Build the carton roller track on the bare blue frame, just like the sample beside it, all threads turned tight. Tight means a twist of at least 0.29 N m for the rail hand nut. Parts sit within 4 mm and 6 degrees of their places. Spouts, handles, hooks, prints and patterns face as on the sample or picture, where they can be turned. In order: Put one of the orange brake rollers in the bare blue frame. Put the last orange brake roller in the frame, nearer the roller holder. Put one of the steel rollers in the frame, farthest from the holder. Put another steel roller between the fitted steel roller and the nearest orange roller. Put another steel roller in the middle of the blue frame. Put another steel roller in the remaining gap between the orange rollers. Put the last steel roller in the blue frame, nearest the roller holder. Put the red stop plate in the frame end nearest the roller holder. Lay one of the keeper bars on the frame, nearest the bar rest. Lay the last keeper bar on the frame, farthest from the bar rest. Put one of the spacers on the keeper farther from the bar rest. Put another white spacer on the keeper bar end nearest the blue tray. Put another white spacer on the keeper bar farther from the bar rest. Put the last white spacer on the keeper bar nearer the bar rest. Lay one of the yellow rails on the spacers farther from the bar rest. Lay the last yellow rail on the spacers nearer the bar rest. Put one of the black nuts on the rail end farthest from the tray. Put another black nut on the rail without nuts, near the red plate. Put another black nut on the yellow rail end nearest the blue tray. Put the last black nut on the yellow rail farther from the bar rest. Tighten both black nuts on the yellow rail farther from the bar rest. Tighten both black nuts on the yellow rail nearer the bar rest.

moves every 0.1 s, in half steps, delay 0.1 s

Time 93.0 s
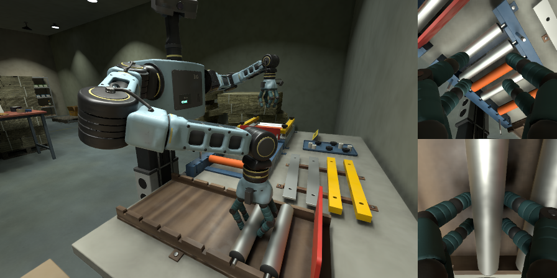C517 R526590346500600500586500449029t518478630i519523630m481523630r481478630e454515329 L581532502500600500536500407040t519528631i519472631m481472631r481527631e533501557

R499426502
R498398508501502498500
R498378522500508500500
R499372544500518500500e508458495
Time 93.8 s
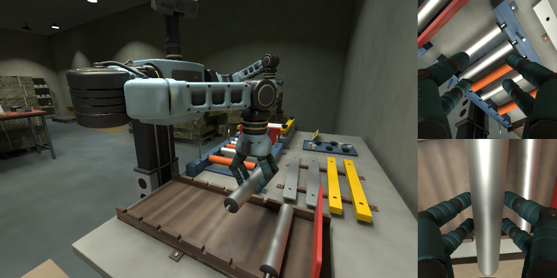C517 R527560358501600500576499435029t518478630i519523630m481523630r481478630e458505328 L581532502500600500536500407040t519528631i519472631m481472631r481527631e533501557

R503470617502548501500
R503482617502548501500
R503490617500548500500
R503494617500548500500
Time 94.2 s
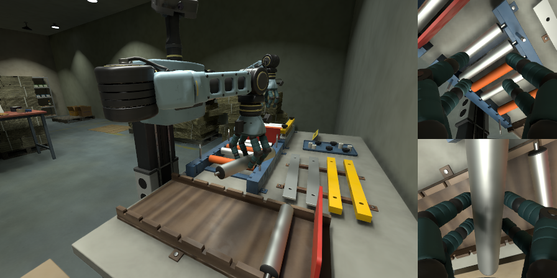C517 R528556375500600500558500418029t518478630i519523630m481523630r481478630e466504330 L581532502500600500536500407040t519528631i519472631m481472631r481527631e533501557

R503496617501548498500
R503496617501548498500
R504496615501548498500
R503498614501548498500
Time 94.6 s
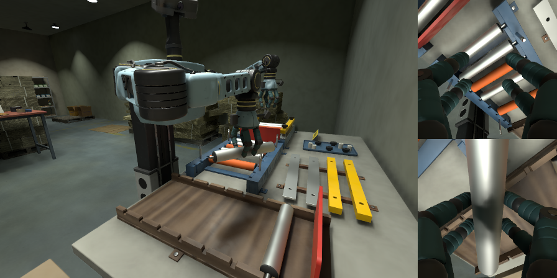C517 R529555394500600499533499406029t518478630i519523630m481523630r481478630e479505337 L581532502500600500536500407040t519528631i519472631m481472631r481527631e533501557

R503500614503550499500
R503502614502550501500
R502506616502548501500
R503510614500548500500
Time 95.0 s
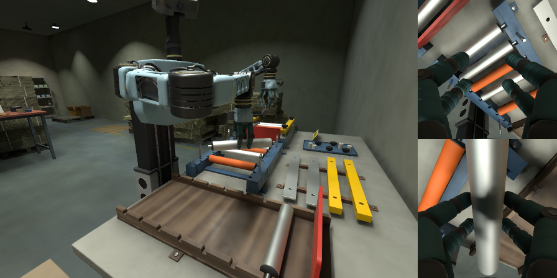C517 R531556416500600499501499400029t518478630i519523630m481523630r481478630e494507352 L581532502500600500536500407040t519528631i519472631m481472631r481527631e533501557

R503516614501548498500
R503524614501548498500
R503538614501548498500
R502554612501548498500
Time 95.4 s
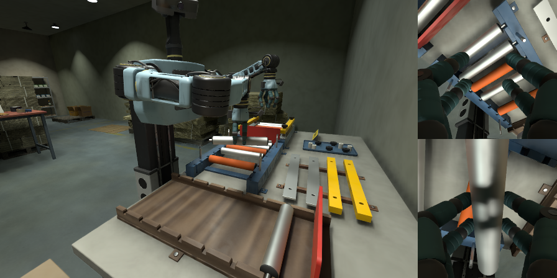C517 R531559433499600499477499403029t518478630i519523630m481523630r481478630e501509363 L581532502500600500536500407040t519528631i519472631m481472631r481527631e533501557

R502574600501542498500
R502588581501534498500
R501586552501522498500
R499572528501512498500
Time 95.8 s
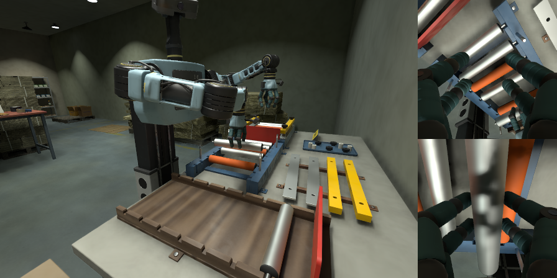C517 R532573452499600499452499412029t518478630i519523630m481523630r481478630e506516381 L581532502500600500536500407040t519528631i519472631m481472631r481527631e533501557

R498544508
R497520501
hold
R498500499501500498500
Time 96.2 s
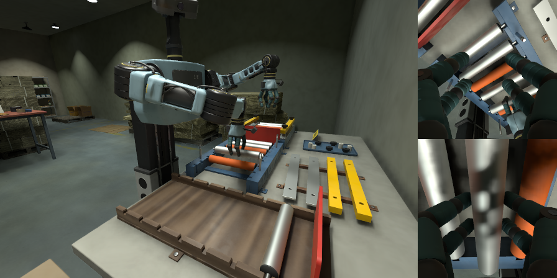C517 R532580454499600499449499414029t518478630i519523630m481523630r481478630e506518383 L581532502500600500536500407040t519528631i519472631m481472631r481527631e533501557

hold
hold
R497506498502500501500
R497516498
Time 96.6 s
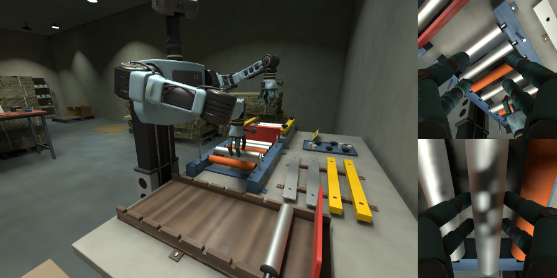C517 R532581454500600500449500414029t518478630i519523630m481523630r481478630e506518383 L581532502500600500536500407040t519528631i519472631m481472631r481527631e533501557

R498522499
R497520501
R497518501
R496520500t500520492i500465483m500465483r500534483
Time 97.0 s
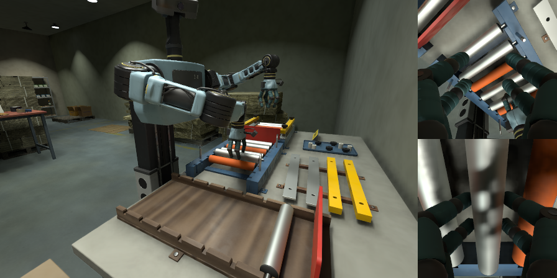C517 R532585454499600500449500414029t518478630i519523630m481523630r481478630e505520383 L581532502500600500536500407040t519528631i519472631m481472631r481527631e533501557

R497516498t500507498i500487496m500487496r500512496
Rt500499500i500501500m500501500r500499500
Rt500497500i500503500m500503500r500497500
Rt500496500i500505500m500505500r500496500
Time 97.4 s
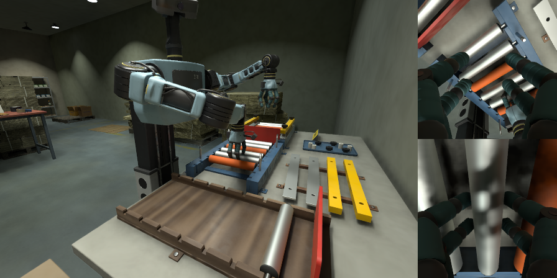C517 R532587454499600500449500414031t518476630i519524630m481524631r481477631e505521383 L581532502500600500536500407040t519528631i519472631m481472631r481527631e533501557

Rt500494500i500506500m500506500r500493500
hold
R497500501t500496500
Rt500498501
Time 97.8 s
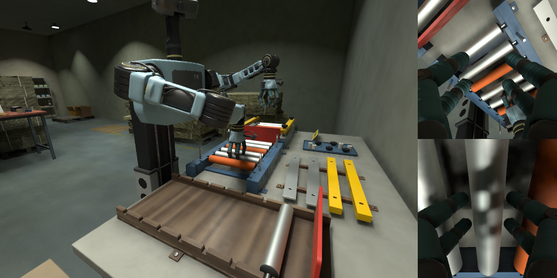C517 R532587454499600500449500414043t518471630i519530631m481530631r481471631e505521383 L581532502500600500536500407040t519528631i519472631m481472631r481527631e533501557

R498490499
R498472496500502500500
R497446489500506500500
R499418476500510500500
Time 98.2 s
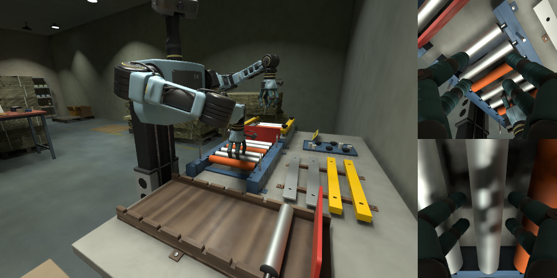C517 R533585454499600500449500414046t518469631i519531630m481531631r481469631e505519382 L581532502500600500536500407040t519528631i519472631m481472631r481527631e533501557

R500402451500518500500
R501398426500528500500
R504408402500536500500
R505424385500544500500
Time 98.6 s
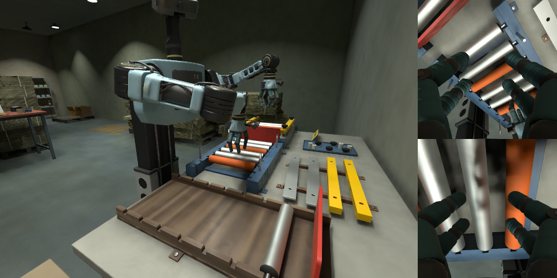C517 R533571448500600501441500419046t518469631i519531630m481531631r481469631e505514376 L581532502500600500536500407040t519528631i519472631m481472631r481527631e533501557

R505444377499548502500
R505460374499550502500
R506472372499550502500e446496415
R506480372497550501500
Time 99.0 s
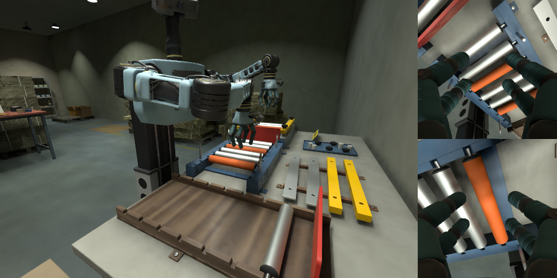C517 R535560426500600501420501440046t518469631i519531630m481531631r481469631e497510356 L581532502500600500536500407040t519528631i519472631m481472631r481527631e533501557

R505488369497550501500
R505494369497550501500
R505498369499550502500
R504500371499548502500
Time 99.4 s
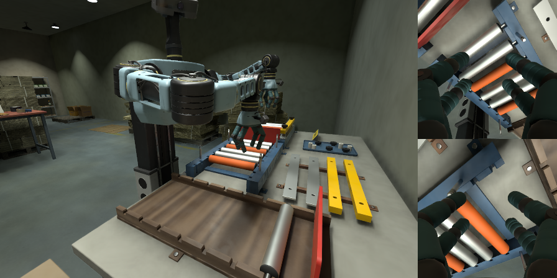C517 R536558407500600501408501461046t518469631i519531630m481531631r481469631e489510346 L581532502500600500536500407040t519528631i519472631m481472631r481527631e533501557

R504500371497548501500
R505500374498548499500
R505502374498550499500
R505506374498550499500
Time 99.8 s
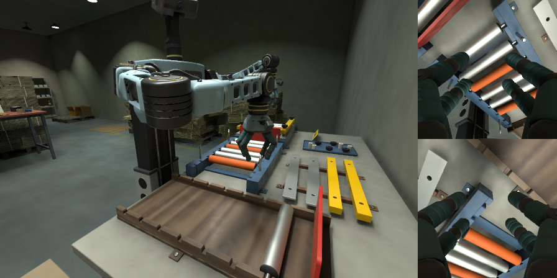C517 R538558386500600501401500489046t518469631i519531630m481531631r481469631e478509337 L581532502500600500536500407040t519528631i519472631m481472631r481527631e533501557

R506512372497550501500
R506516372497548501500
R506524372500548500500
R506534372498548499500
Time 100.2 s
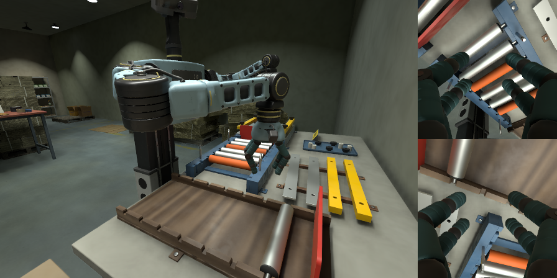C517 R539560364500600500402500518046t518469631i519531630m481531631r481469631e469509332 L581532502500600500536500407040t519528631i519472631m481472631r481527631e533501557

R503552380498546499500
R503574392498542499500
R502582417498532499500
R500578446498520499500
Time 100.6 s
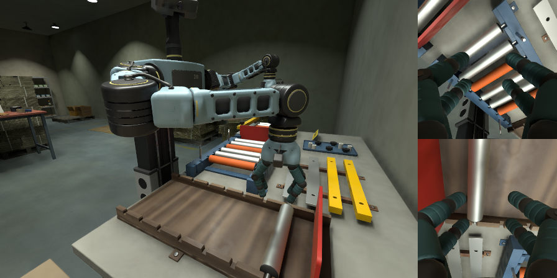C517 R541569342500600501411499545046t518469631i519531630m481531631r481469631e465512331 L581531502500600500536500407040t519528631i519472631m481472631r481527631e533501557

R500558474498510499500
R498534492
R498514499
R497504501498500499500
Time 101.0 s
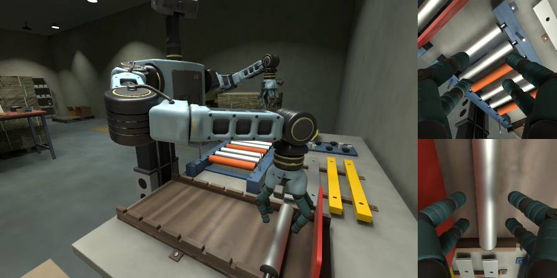C517 R541579337500600500414499551046t518469631i519531630m481531631r481469631e465515332 L581532502500600500536500407040t519528631i519472631m481472631r481527631e533501557

hold
hold
R497514501
R497528501
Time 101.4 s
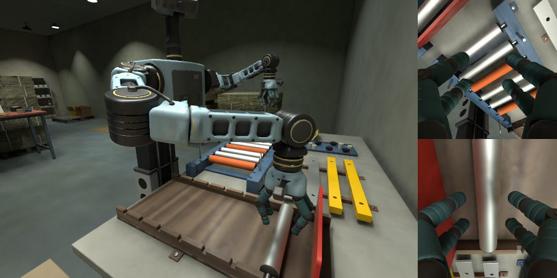C517 R541579337500600500414500551046t518469631i519531630m481531631r481469631e465515332 L581532502500600500536500407040t519528631i519472631m481472631r481527631e533501557

R496542502
R497544501
R497542501
R496534500t500506500i500495501m500495501r500505501
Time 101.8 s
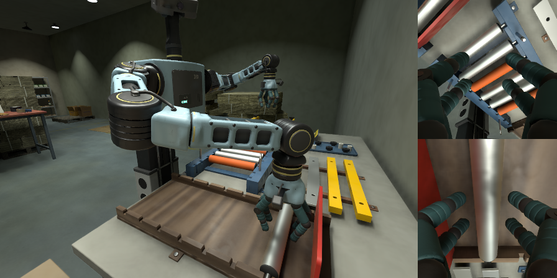C517 R541586337500600500414500551046t518469631i519531630m481531631r481469631e465518333 L581532502500600500536500407040t519528631i519472631m481472631r481527631e533501557

R497522501t500503500i500496500m500496500r500504500
R497512501t500513497i500480495m500480495r500520495
Rt500505500i500495500m500495500r500505500
Rt500501501i500502501m500502501r500498501
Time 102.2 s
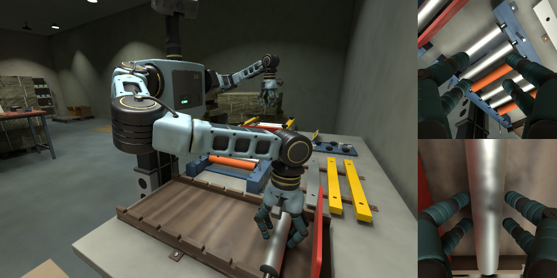C517 R541590337500600500414500551034t518474631i519525630m481525630r481475630e466519333 L581532502500600500536500407040t519528631i519472631m481472631r481527631e533501557

Rt500511497i500483495m500483495r500518495
Rt500523490i500465483m500465483r500536483
Rt500531484i500455472m500455472r500545472
Rt500529486i500456473m500456473r500543473
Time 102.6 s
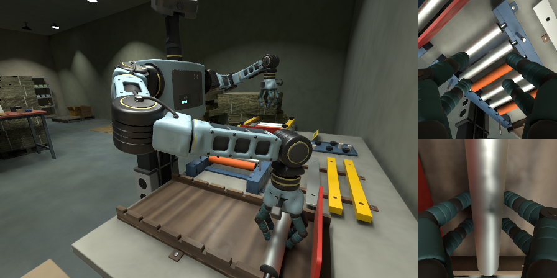C517 R541590337500600500414500551029t518477630i519523630m481523630r481477630e466519333 L581532502500600500536500407040t519528631i519472631m481472631r481527631e533501557

R497490501r500542474
R497472501
R494446510500496500500
R490420527500486500500
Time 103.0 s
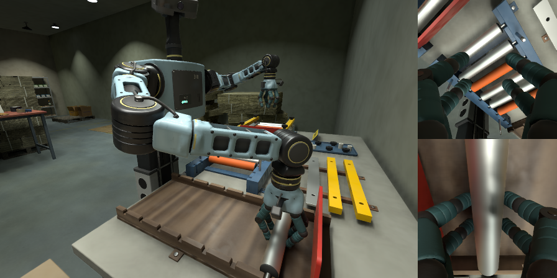C517 R541588337500600500414500551029t518478630i519523630m481523630r481478630e465518333 L581532502500600500536500407040t519528631i519472631m481472631r481527631e533501557

R483412551500474500500
R478424574500464500500
R473444589500456500500
R471464597500452500500
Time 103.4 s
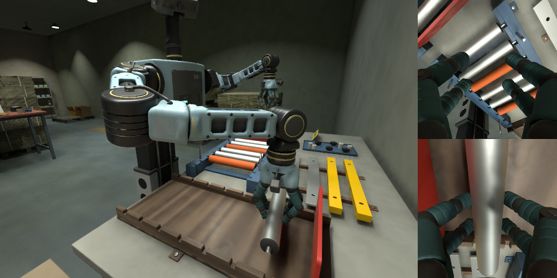C517 R539576344500600500409500541029t518478630i519523630m481523630r481478630e463514331 L581531502500600500536500407040t519528631i519472631m481472631r481527631e533501557

R472478600502450501500
R470486599502448501500
R472490600502448501500e517498506
R472494600500448500500e521500508
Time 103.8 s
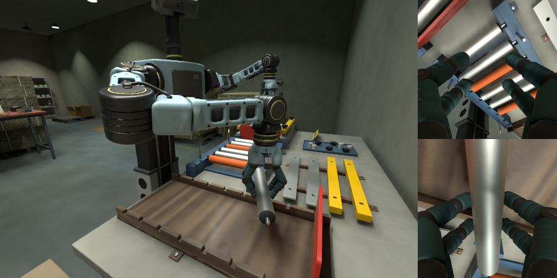C517 R534572360500600500401500514029t518478630i519523630m481523630r481478630e463514331 L581532502500600500536500407040t519528631i519472631m481472631r481527631e533501557

R472496600500450500500e527498510
R469498601502450501500
R470498599502450501500
R470498599502450501500
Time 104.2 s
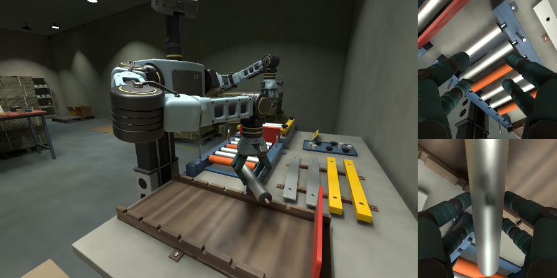C517 R529572379500600499402500481029t518478630i519523630m481523630r481478630e469514333 L581532502500600500536500407040t519528631i519472631m481472631r481527631e533501557

R471498597500450500500
R470500599500452500500
R470500599502452501500
R470502599503450499500
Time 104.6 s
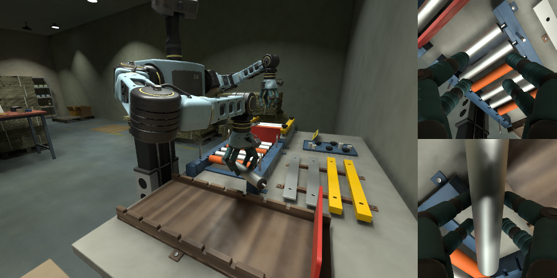C517 R525572395500600499411500454029t518478630i519523630m481523630r481478630e477516338 L581532502500600500536500407040t519528631i519472631m481472631r481527631e533501557

R471504597503450499500
R471508597501450498500
R469514596500452500500
R469520596500452500500
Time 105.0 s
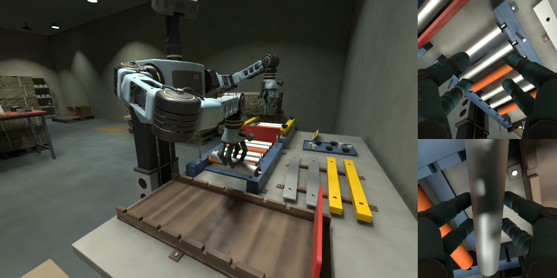C517 R520573412500600500428500430029t518478630i519523630m481523630r481478630e486518345 L581532502500600500536500407040t519528631i519472631m481472631r481527631e533501557

R474528585502458501500
R479534565502466501500
R485532540502478501500
R490520520t501527487i500456472m500456472
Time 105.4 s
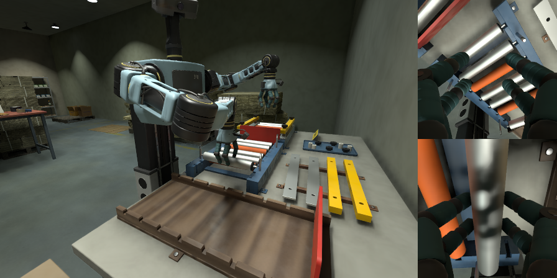C517 R517579425500600500446499416029t518478630i519523630m481523630r481478630e492521354 L581532502500600500536500407040t519528631i519472631m481472631r481527631e533501557

R494506506501496498500
hold
hold
hold
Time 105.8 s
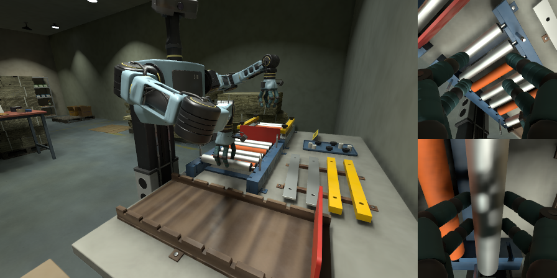C517 R516580427500600500449500414029t519478630i519523630m481523630r481478630e492522354 L581532502500600500536500407040t519528631i519472631m481472631r481527631e533501557

R498508499
R500518500
R498524499
R497524501
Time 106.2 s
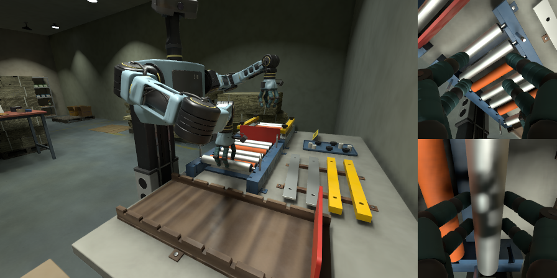C517 R516583427500600500449500414029t519478630i519523630m481523630r481478630e492523354 L581532502500600500536500407040t519528631i519472631m481472631r481527631e533501557

R497522501
R497522501t500521492i500465482m500465482r500534483
Rt500507498i500487496m500487496r500513496
R498508499t500499500i500501500m500501500r500499500
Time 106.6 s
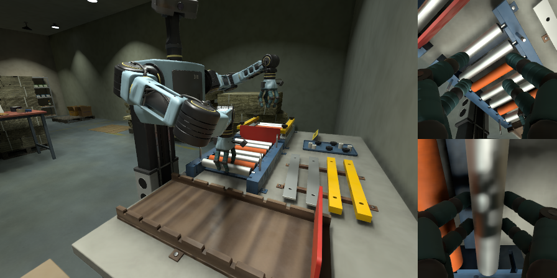C517 R516586427500600500449500414029t519478630i519523630m481523630r481478630e491524355 L581532502500600500536500407040t519528631i519472631m481472631r481527631e533501557

Rt500497500i500503500m500503500r500497500
Rt500496500i500505500m500504500r500495500
Rt500494500i500506500m500506500r500494500
Rt500495500r500494500
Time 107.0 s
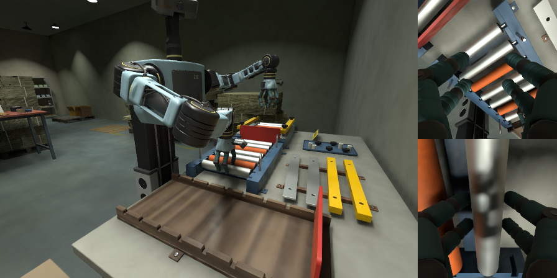C517 R516587427500600500449500414037t519474630i519527631m481527631r481473630e491524355 L581532502500600500536500407040t519528631i519472631m481472631r481527631e533501557

Rt500497501r500497501
Rt500498501
R496490500
R496474500
